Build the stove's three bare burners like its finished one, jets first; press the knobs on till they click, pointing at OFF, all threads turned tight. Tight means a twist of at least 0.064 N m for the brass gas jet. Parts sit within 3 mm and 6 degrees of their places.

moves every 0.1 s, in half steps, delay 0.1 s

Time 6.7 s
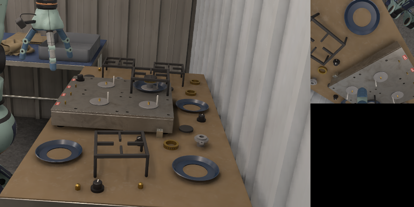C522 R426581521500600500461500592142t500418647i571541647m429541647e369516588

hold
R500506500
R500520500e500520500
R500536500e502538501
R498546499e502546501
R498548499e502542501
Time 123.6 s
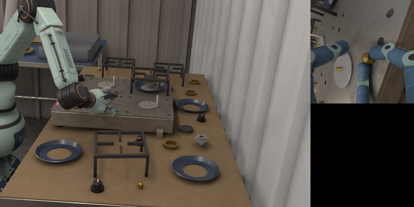C522 R466641581540544580481590461029t500471646i516512643m485510642e401554580

Ri508507502m490508503
Ri508506503m490508504
Ri507506503m491508504
Ri506506503m492509504
R500504500i506506504m493509504
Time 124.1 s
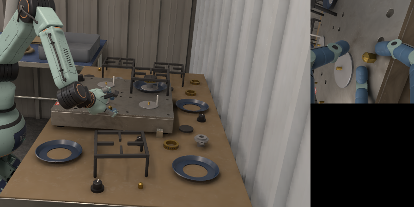C522 R466641581540544580481590460039t500472646i524514644m477512644e401554580

R498500499
R499496497
R498490495i503505502
R496484491
R492478489i499499500m500502500
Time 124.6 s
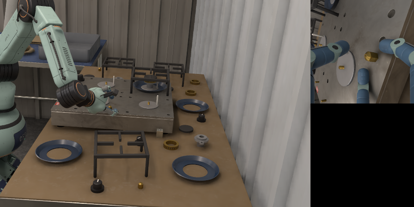C522 R465639580540544581480590461049t500472646i528519648m471520648e400553580

R495478488i497495499m504495499
R497486494i496495499m505494499
Rm504495499
R500500500i498498499
hold
R500498500
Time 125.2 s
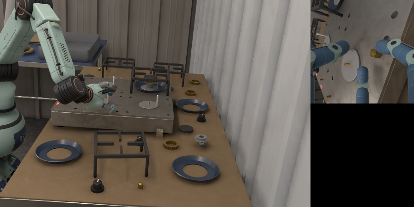C522 R464635578540544580481590461041t500472646i524514647m475515647e398552581

R500488500497498496500
R500480500491494491500
R501484503477486480500
R503492504465476469500
R503496506455464458500
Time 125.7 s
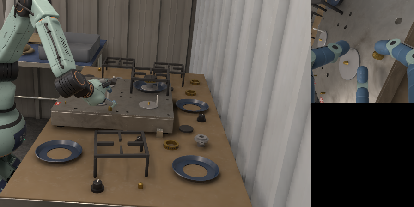C522 R464632578539549578494586448040t500472646i524514647m476515647e397549583

R503496506446454454500
R503496504444450453500
R502498505445446455500
R503498506446440458500
R503498506446436461500
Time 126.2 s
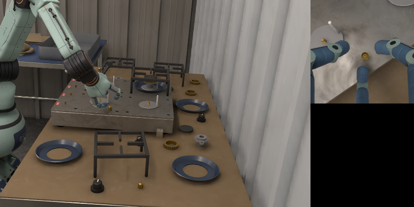C522 R465632579531571563554541427040t500472646i524514647m476515647e393543592

R504498505449434464500
R504498505451434468500
R503498506454430472500
R502498508456426476500
R503498506456424480500
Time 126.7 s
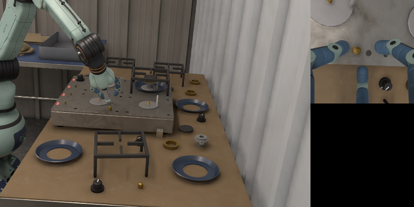C522 R466632580521588543595491472040t500472646i524514647m476515647e390539600

R503498506459422484500
R503498506461420487500
R503500506464420491500
R503500506465418497500
R503500506468420500500
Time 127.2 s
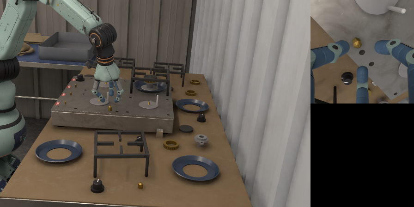C522 R466632581509598519584483551040t500472646i524514647m476515647e389538606

R504500505473428503500
R503500504479440504500
R501500503486462504500
R501500503492482502500
R500500500497494501500
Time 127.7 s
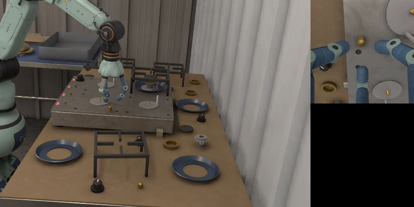C522 R467632582500600501545499589040t500472646i524514647m476515647e390538609

hold
hold
hold
R500518500t500504500i496498500m505497500
R500536500
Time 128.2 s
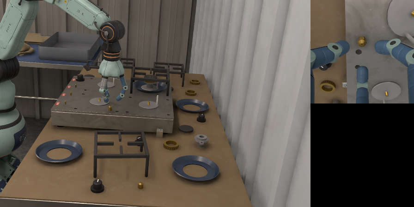C522 R467632582500600500544500590040t500472646i524514647m476514647e390538609

R500540500500498500500t500504500i496498500m505497500
R500536500t500504500i496498500m505497500
R500526500t500504500i496498500m505497500
R500516500t500504500i496498500m505497500
R500508500t500504501i496497500m505497500
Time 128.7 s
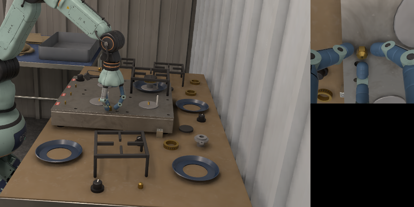C522 R467641582500600500543500590024t500479646i518510647m484510647e393540608

Rt500504500i496497500m505497499
Rt500505500i496497500m505497500
Rt500505500i495498500m505497500
Rt500505500i495498500m504497500
Rt500501499i498499499m502498499
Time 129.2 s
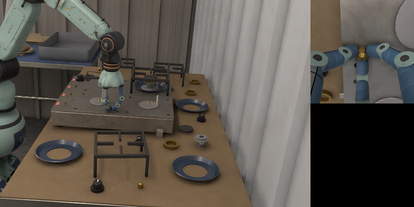C522 R467642582500600500543500590011t500485647i513507647m490506648e393540608

R500502500t500505497i492495495m508495495
Rt500510494i487492491m514492490
Rt500513493i484491490m517491489
Rm516491490
hold
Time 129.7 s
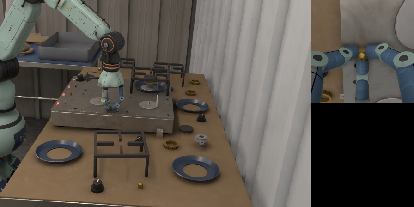C522 R467642582500600500543500590008t500486646i511506646m491505646e394540608

hold
R500488500
R497472501500496500500
R493450508500482500500
R488432516500466500500
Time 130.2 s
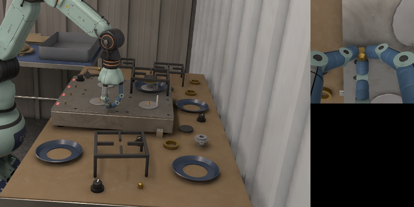C522 R466638582500600500541500591008t500486646i511506646m491505646e392539609

R483444527500444500500
R479468534500426500500
R476486539502414501500
R473496540502410501500
R472500542503410499500
